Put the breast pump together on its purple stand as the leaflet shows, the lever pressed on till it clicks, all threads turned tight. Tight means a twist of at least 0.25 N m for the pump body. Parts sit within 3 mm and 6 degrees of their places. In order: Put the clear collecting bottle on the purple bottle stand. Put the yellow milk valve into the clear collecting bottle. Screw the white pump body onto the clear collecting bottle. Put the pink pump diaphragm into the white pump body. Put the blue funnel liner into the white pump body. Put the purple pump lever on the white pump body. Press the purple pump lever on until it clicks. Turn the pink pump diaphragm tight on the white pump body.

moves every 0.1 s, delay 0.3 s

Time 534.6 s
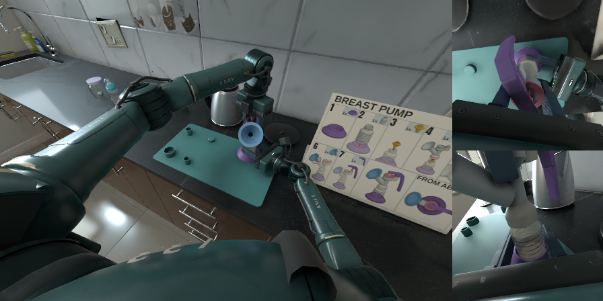C547 R524622370434514573574500567047e565607255 L526602368501600500566499425044e462552328 E519546

L499500500500507501500
hold
hold
hold
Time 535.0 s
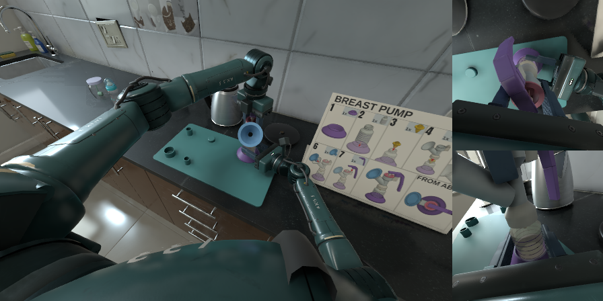C547 R524622370435514574575500566047e565607255 L526602368502600500562499422044e462552328 E519546

L498500499500499501512
L498500500500496501518
L499500500500494501500
L501499499499493501500
L501493499499494501500
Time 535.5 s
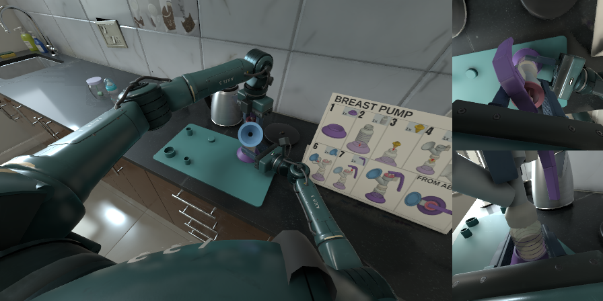C547 R524623370434514573574500567047e566607255 L526602368502600501563499423049e461552328 E519546

L500486500
L499475500500498500500
R500500500500500500525 L499467499500497500500
L498461499501497500500
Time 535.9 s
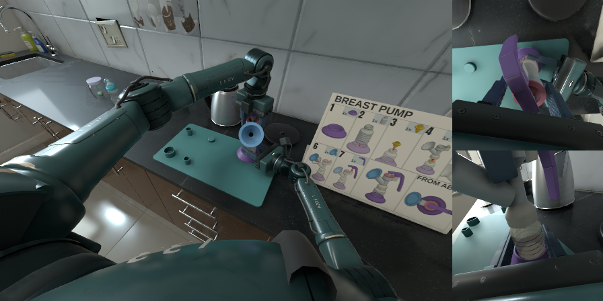C547 R524623370433514573574500567047e566607255 L526601368500600500570500428062e462552328 E519546

L496462497502497499500
L484466493505498497500
R500500499 L470471488508499494500e452500503
R502499496 L459476484511499492500e437507499
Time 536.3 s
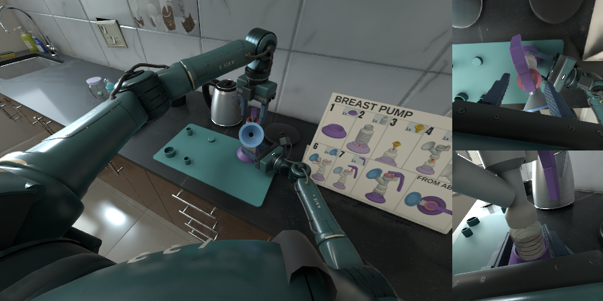C547 R524622370433514573574500567062e566606255 L525587368501600501572500431062e461544329 E519546

R507498490e503506490 L455479481513500492500
R514496481 L457481480512500492500
R520493474 L462483482511500493500
R523492469 L472488487508500495500
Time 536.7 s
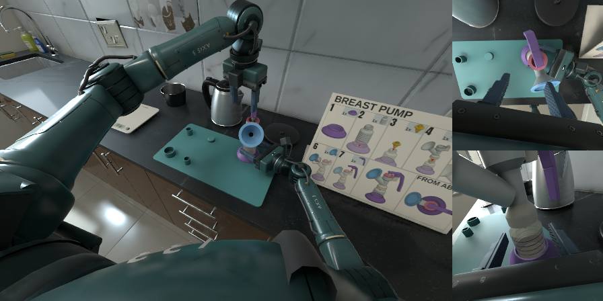C547 R525622369433514573574500567072e566608253 L512575363509599514574502433062e438545328 E519546

R523489467 L483493493505500497500
R521482466498499498500 L492497497
R517474467496499496503e527502473
R512467468494499494500e527498479
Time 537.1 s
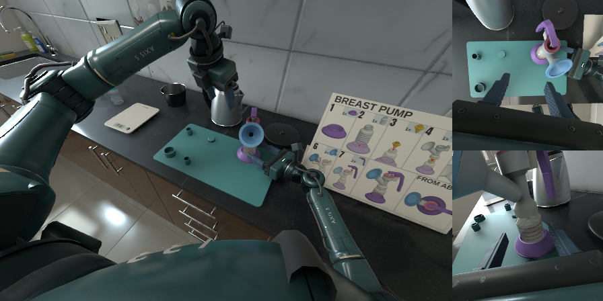C547 R532620359434514573574500567072e572611244 L499569357518594527574505433062e423546324 E519546

R509463469493500494500e525495485
R508464472493500494500e523493491
R507469475494500495500e519493495
R505477482495499496500e513495499
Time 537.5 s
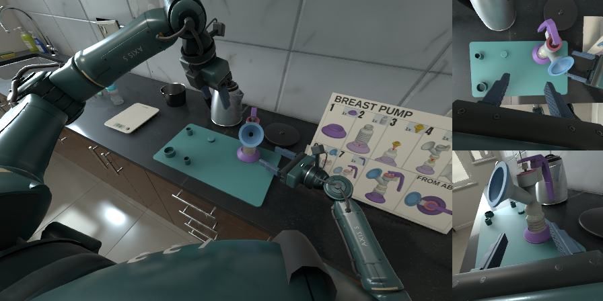C547 R539610345434522572574500567075e583612232 L497568356519594529574506433062e420546323 E519546

R503486489497499497500e508496501
R501493496
hold
hold
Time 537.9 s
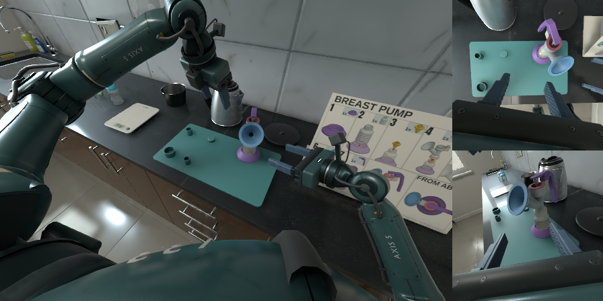C547 R542597335437533570574500567075e591610230 L497568356519594529574506433062e420546323 E519546

R500500500
hold
hold
hold
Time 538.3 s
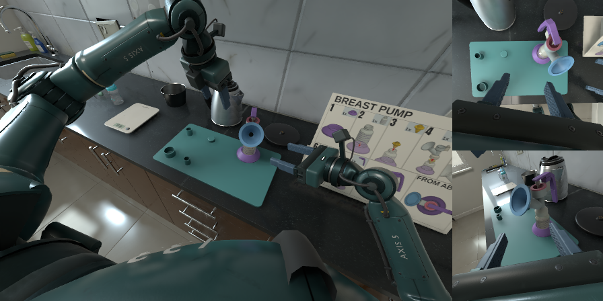C547 R542596334437534569574500567075e592609230 L497568356519594529574506433062e420546323 E519546

hold
hold
hold
hold
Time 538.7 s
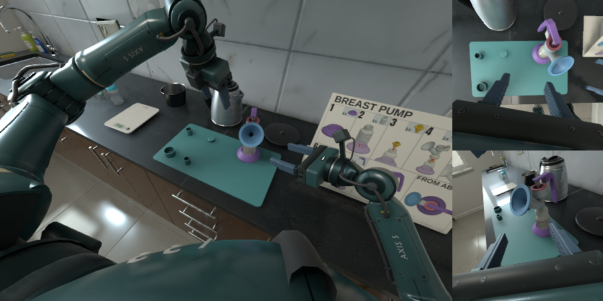C547 R542595334437534569574500568075e592609230 L497568356519594529574506433062e420546323 E519546

hold
hold
hold
hold
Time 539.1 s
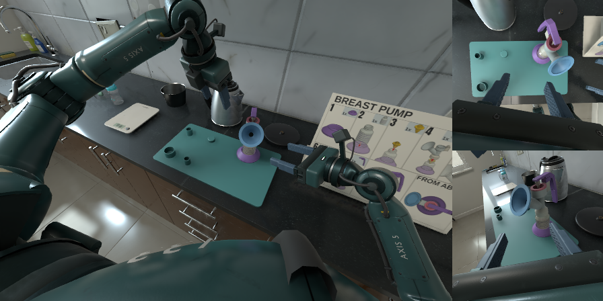C547 R542595334437534569574500568075e592609230 L497568356519594529574506433062e420546323 E519546

done
